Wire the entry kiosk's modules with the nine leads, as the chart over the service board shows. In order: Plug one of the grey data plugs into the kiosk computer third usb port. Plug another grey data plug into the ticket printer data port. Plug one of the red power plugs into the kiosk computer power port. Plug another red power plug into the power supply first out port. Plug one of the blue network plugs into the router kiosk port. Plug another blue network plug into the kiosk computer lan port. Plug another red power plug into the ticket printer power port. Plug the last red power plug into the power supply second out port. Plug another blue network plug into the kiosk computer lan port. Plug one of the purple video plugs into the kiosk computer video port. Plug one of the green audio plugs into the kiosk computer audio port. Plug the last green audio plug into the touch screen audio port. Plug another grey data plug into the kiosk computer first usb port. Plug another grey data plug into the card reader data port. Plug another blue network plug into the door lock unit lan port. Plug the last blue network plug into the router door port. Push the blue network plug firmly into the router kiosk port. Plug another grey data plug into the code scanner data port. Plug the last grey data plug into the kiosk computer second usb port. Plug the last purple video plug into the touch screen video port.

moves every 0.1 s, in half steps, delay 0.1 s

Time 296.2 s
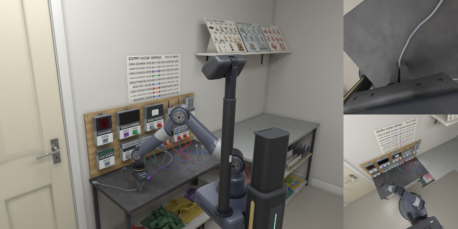C516 R454705571500600500444500583002e513585559

R541492511500494500500
R541496511500494500500
R542500513500496500500
R538504513500496500500
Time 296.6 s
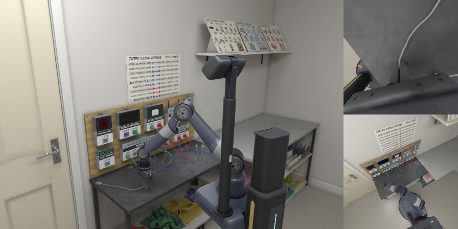C516 R463704573500600500441499580002e517581560

R532504511500496500500
R517502506
R507500501
hold
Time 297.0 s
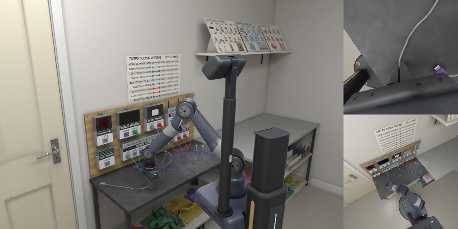C516 R468705575499600500439499579002e519579561

hold
hold
R502498499500500500537
hold
hold
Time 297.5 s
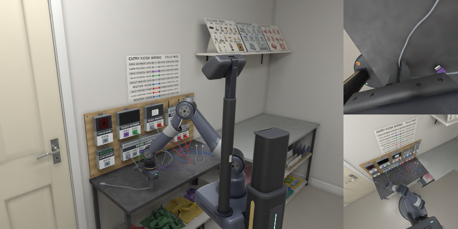C516 R468705575500600500439500579017e519579561

hold
hold
hold
hold
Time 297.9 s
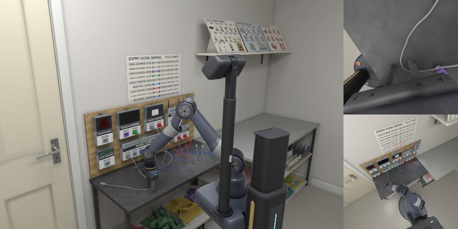C516 R468705575500600500439499579039e519579561

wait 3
R503482501
R500462500
R487440501496506502500
R468428502494514507500
R444436506493526514500
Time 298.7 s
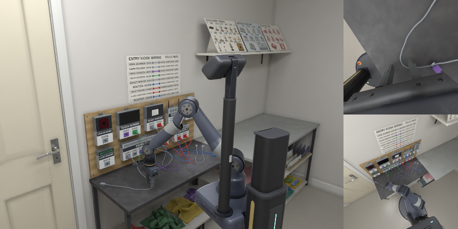C516 R466696575499600499442500581039e524575560

R422452506490536517500
R410464506489540520500
R406464508490540523500
R409464511493540525500
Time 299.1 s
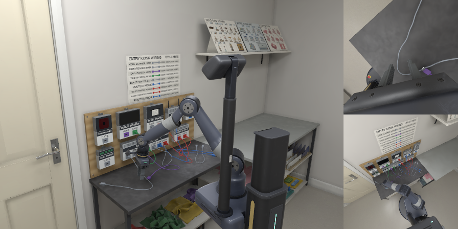C516 R448686577484599494465500594039e522577561

R416466511495538524500
R434474507495530519500
R452480504497522514500
R477488503499512509500
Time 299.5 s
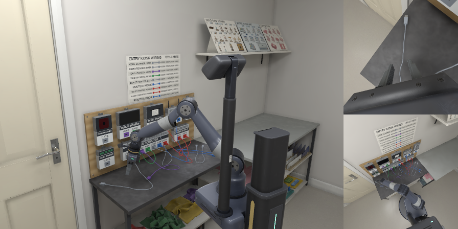C516 R431680579468595497490500600039e519579561

R494496500
hold
hold
hold
R486500502500504504492
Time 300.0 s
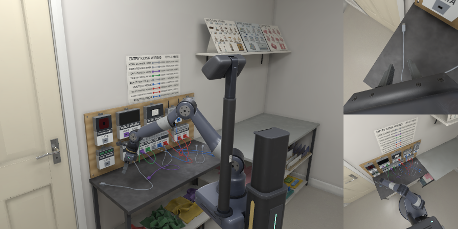C516 R429679579466594498493500600039e519579561

R463502504499510509500
R436504507499514513500
R414508511500520517500
R401518517500522522500
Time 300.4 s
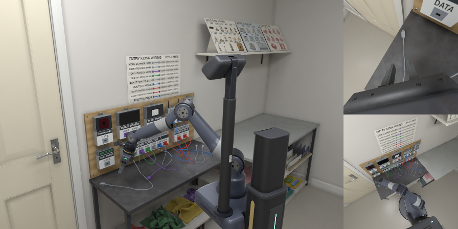C516 R419680580459591501502500600031e513586562

R402530518501522523500
R417544523502520521500
R436556524502516516500
R459552521503512512500
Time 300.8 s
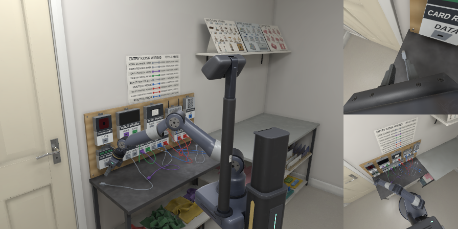C516 R399688585447584509517500599031e502600563

R478538515503506507500
R493516509502502504500
R500504504
hold
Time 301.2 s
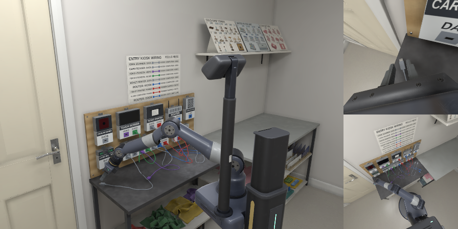C516 R394696588444582512521500598031e499605564

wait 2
R501510497
R501522497
R501532497501498502500
R501534497
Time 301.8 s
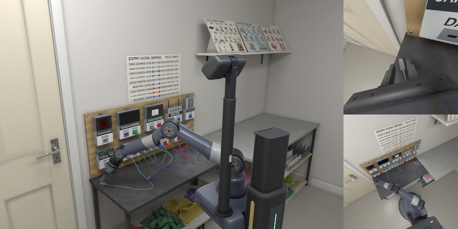C516 R394699587444582512521500598031e498608564

R500528500
R500516500
hold
hold
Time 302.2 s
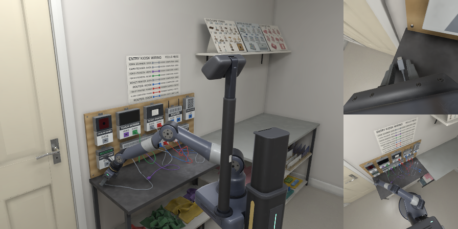C516 R394705587444582512520500598031e497611564

R502496499500500500468
R502498499
hold
hold
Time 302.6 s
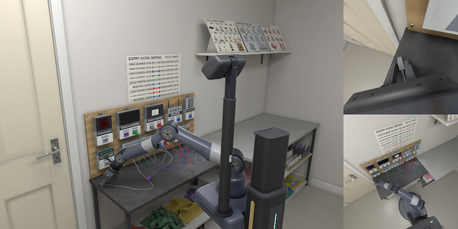C516 R394705587444582512520500598015e497611564

hold
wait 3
R506474498
R511448495500502500500
R527424491500510500500
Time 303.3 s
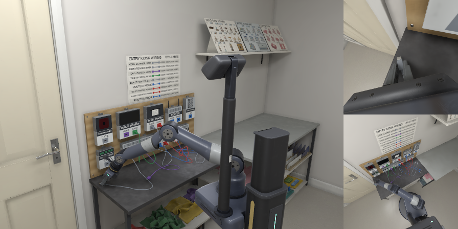C516 R394701587443582512520500598014e498607563

R539418490500518500500
R544436508500534500500
R544466529500548500500
R543484541501552502500
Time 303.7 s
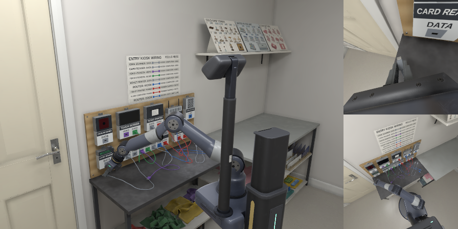C516 R402687588447582522539500592014e505594560

R539486547501552502500
R517488558501546502500
R494490565501536502500
R477498559500520500500
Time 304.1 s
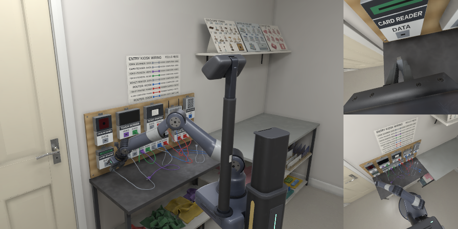C516 R407684599457581540568500573014e504596561

R471498544
R479498524
hold
hold
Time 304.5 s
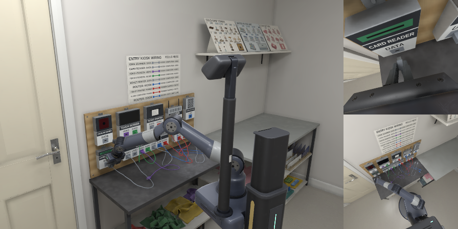C516 R402684607459581542572500569014e501601564

hold
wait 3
R501498502
R499498507
R496496510
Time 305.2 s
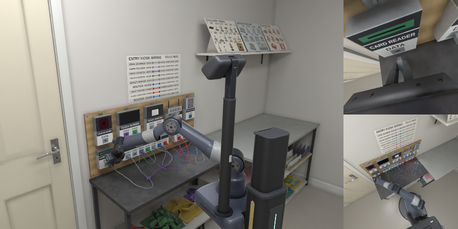C516 R402684607459581543572500569014e501602564

R495496509
R495496509501500502500
R495498509
R495496509
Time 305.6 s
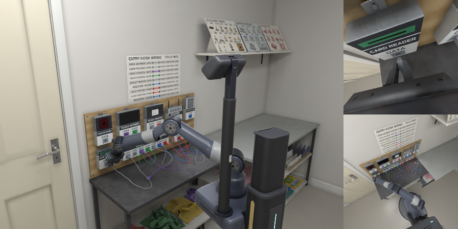C516 R401684609459580543572500569014e500604565

R495496509
R495498509
R494498507
R493498509
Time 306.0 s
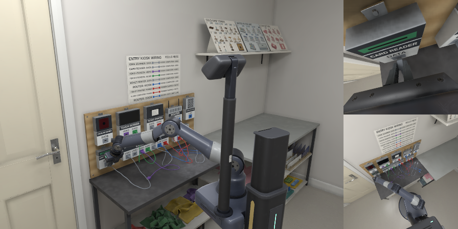C516 R399684611459581543572500569014e500606566

R491498510
R488498513
R486498514
R487498516
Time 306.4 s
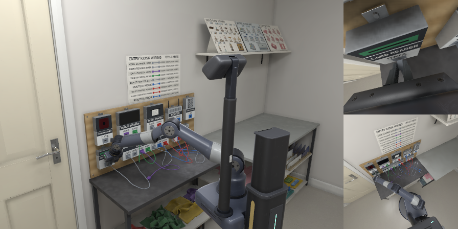C516 R398684612460581542572500569014e499608566

R487498516503500503500
R484498519
R501500502501500502500
hold
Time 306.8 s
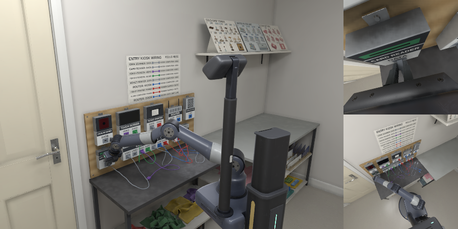C516 R398684612461582542573499569014e498609566

hold
R500500504501500502500
hold
hold
R503498501503500503500
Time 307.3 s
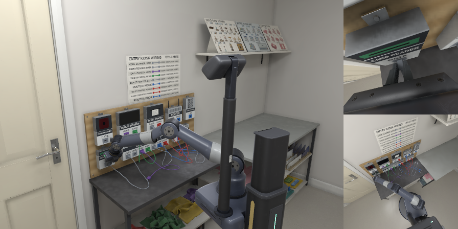C516 R398684612460581542573500569014e499608566

R504498498
hold
hold
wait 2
R504498498500500500511
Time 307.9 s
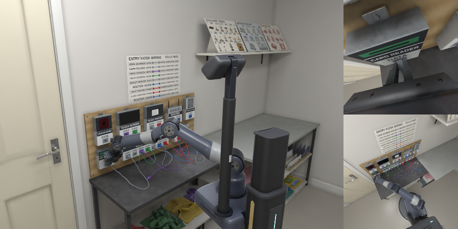C516 R398684612459580543573500569014e499607566

hold
hold
hold
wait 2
R518492486
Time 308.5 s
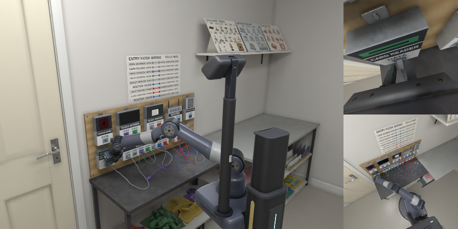C516 R398684612459580543573500569025e499607566

R533486469499500498500
R554478446
R568476429
R581476417
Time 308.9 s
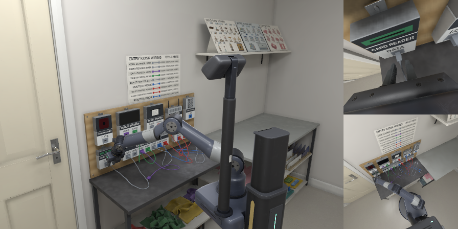C516 R406681603459581543573500569025e506593560

R583484417
R585486416
R585486416
R583488417
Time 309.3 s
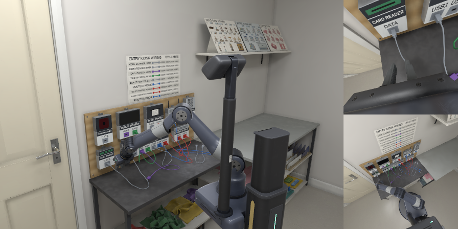C516 R424678585459580543572500569025e518579551

R577490423
R560492441
R540494460
R520496481
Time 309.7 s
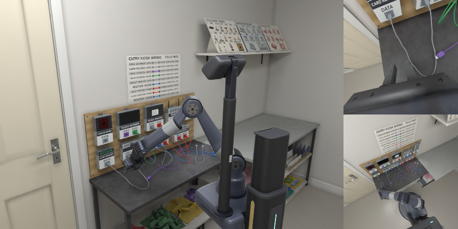C516 R438676570459580543572500569025e526572544

R509498494
hold
hold
B500499500
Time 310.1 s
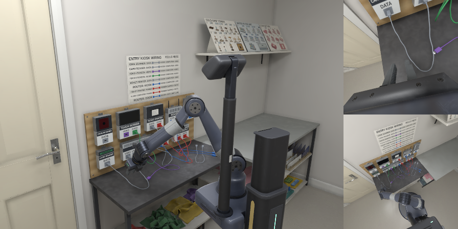C516 R440675568459581543572500569025e527571544

B502491500
B506477500
B510463500
B513453500
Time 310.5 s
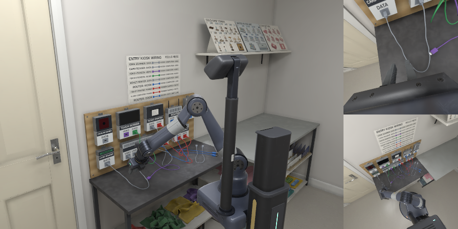C516 R447675575460581543573499569025e534571550

B515448500
B514450500
B512457500
B508470500
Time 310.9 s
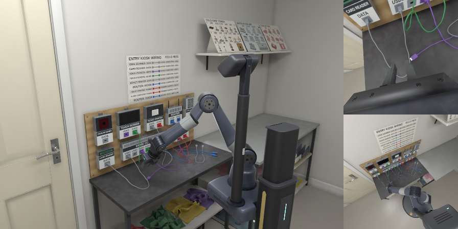C516 R463675590459581543573500569025e549571566

B504486500
hold
R498500496500500500500
hold
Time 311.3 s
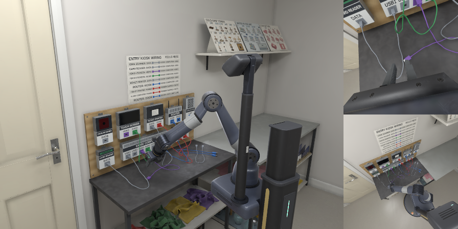C516 R465676592459581543572500569025e552571568

hold
R520498518500510500505
R538500536500520500500
R562502561500534500500
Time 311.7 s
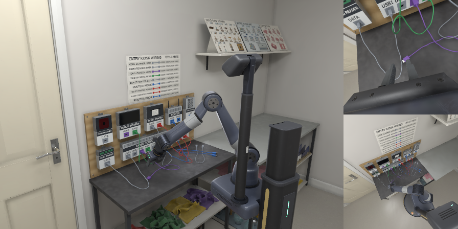C516 R468675596462581546577500564030e553570569

R580504580500544500500
R592504588498550501500
R595504591500552500500
R595506591500552500500
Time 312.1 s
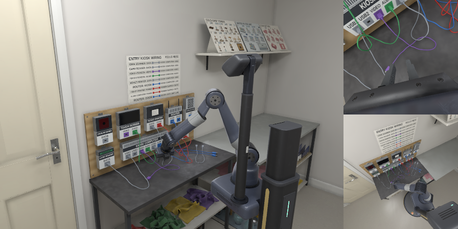C516 R487677614481581555594500533030e557568574

R597504590500554500500
R599504589499554498500
R596504588499552498500
R596504588500552500500
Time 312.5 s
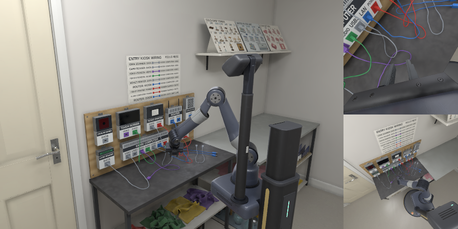C516 R508678633503581558600500494030e560567582

R598504587500554500500
R597504584499552498500
R595504584499552498500
R595504584500552500500
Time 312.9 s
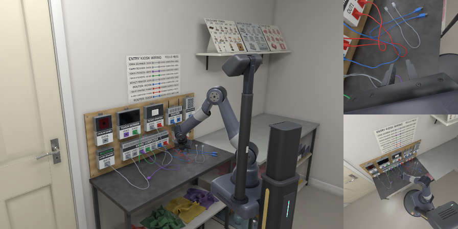C516 R529679651526582552590500456030e563568593

R597506586500554500500
R596504582502552499500
R594504583502552499500
R592504583500552500500
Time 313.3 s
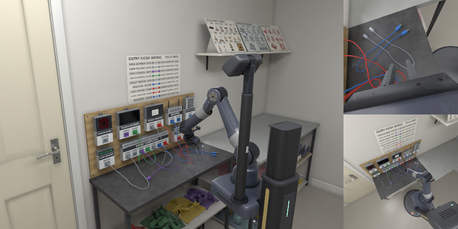C516 R550680669544581538565500424030e566571606

R591504582500552500500
R593504581500552500500
R591504580500552500500
R584512574500552500500
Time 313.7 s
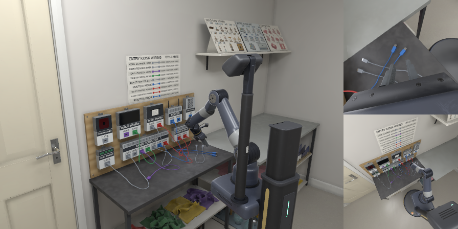C516 R570681687555582517530499405030e571578621

R575522567500552500500
R555542551502554499500
R533556534502550499500
R516554517500538500500
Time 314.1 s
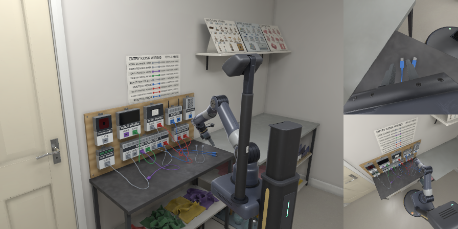C516 R582690698557582494491499400030e575593637

R505542507500526500500
R500524500502514499500
hold
R499498498501500502500
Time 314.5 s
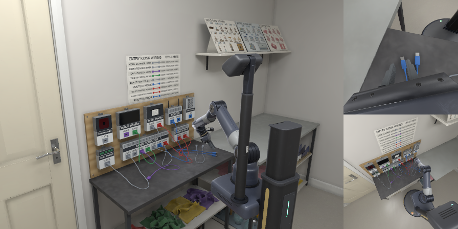C516 R582696699556582487478500402030e575599642

hold
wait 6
R499498498
hold
hold
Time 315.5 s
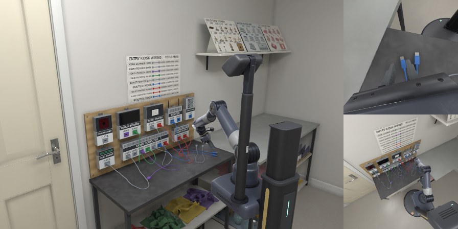C516 R582696699556582487478500402030e575599642

hold
R504510494500504500500
R505522491500506500500
R507532491500506500500
R506534493502506499500
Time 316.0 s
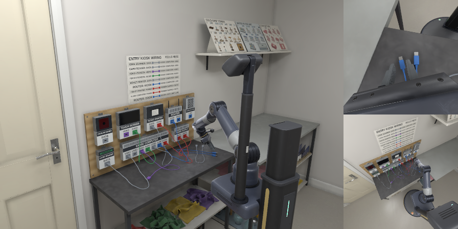C516 R582700697556582485475500403030e574601643

R505526496
R504516498500500500500
R504506498
hold
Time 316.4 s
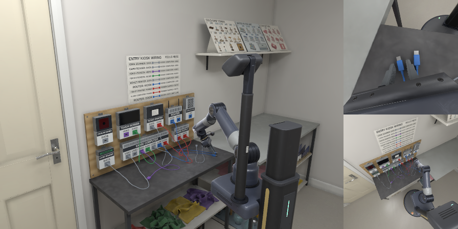C516 R583704697556582485474500403030e574603644

hold
R499498498500500500469
hold
hold
R502500499
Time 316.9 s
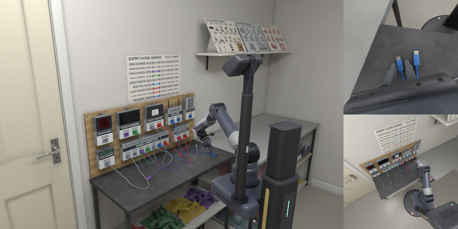C516 R583704697556582485474500403015e574603644

hold
hold
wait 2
R500476500
R497448499501496502500
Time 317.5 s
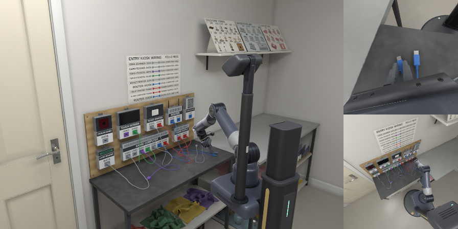C516 R583703697556582485474500403013e574602644

R500412496501484502500
R503386492500470500500
R508370488500456500500
R510366487500448500500
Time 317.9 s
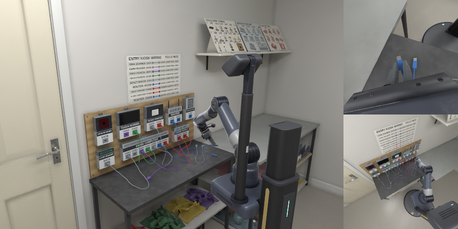C516 R583680696557582497495500400013e577585632

R511362485500446500500
R511366485500446500500
R512362487501446497500
R510364487502448495500
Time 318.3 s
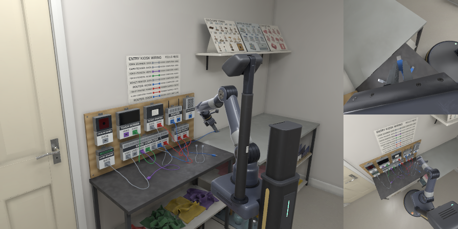C516 R585651693553582521536500407013e585567611

R509364490504448494500
R510364492505448491500
R509360494509450490500
R507362495513452488500
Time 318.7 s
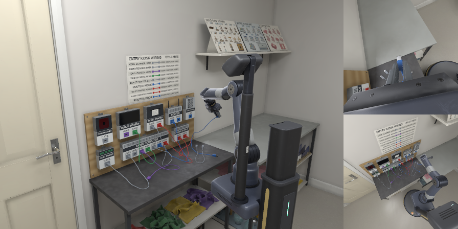C516 R587621692545578543569501427013e594558590

R506360498516452487500
R506360500520454485500
R505366502521456487500
R505374502521458489500
